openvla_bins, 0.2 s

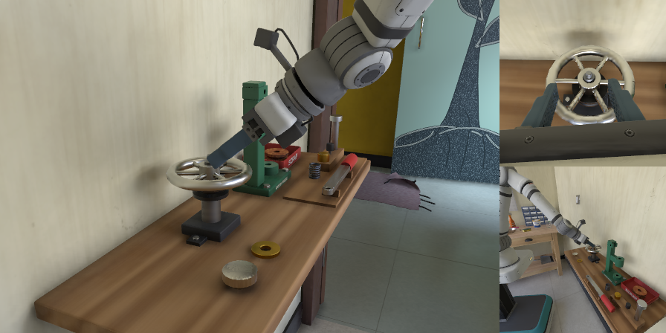R -34 -22 624, -73 53 43, 31 -31 90, 59. Camera 314, 0 -95 -32

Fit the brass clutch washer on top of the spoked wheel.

150 135 109 127 132 128 149
